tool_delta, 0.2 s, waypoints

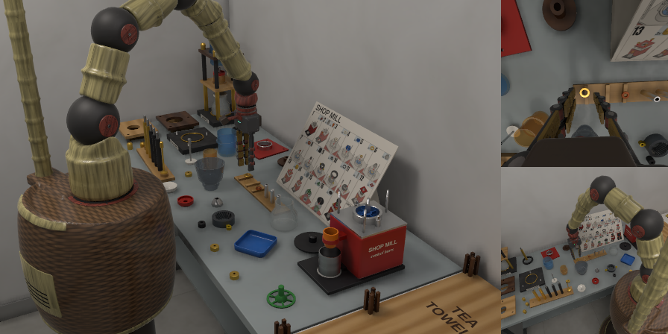R -25 841 1802, 0 100 0, 44 0 -90, 39. Camera 907, -1 43 90, 100 2 0

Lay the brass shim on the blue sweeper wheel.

R500500504500500500500
